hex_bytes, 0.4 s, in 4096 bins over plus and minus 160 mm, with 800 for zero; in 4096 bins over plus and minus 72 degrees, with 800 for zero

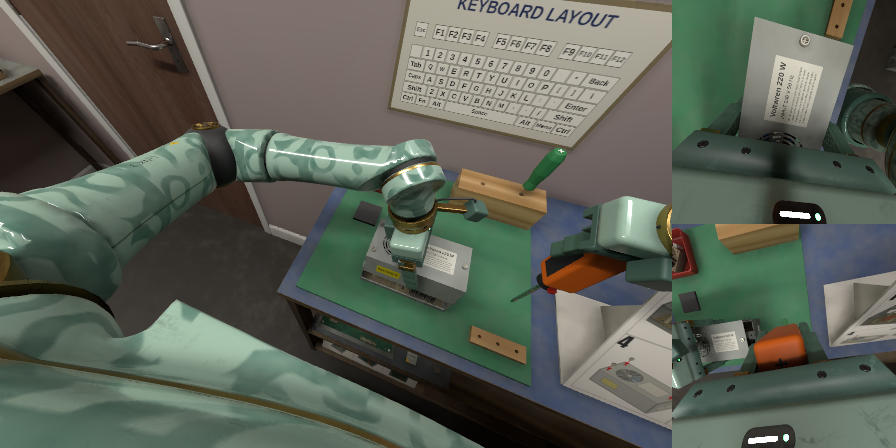R 324 300 155, 11 94 32, 94 1 -34, 42. L 154 435 214, 29 95 -12, -40 0 -92, 88. Base. Camera 1347, 0 83 56, 100 0 0

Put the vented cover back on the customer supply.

800800800800800800B5A75C7FEA007F78067EE4A7800800800
